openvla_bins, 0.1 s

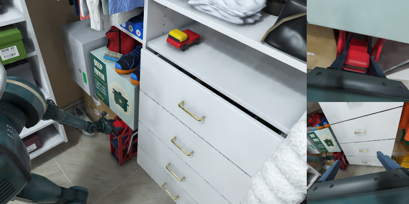R -98 380 720, 45 -38 81, 87 38 -31, 110. L -226 144 1469, 64 1 77, 63 57 -53, 66. Camera 1508, 7 -72 -69

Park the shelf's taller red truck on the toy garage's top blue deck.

128 128 128 128 128 128 255 128 128 128 128 128 128 176
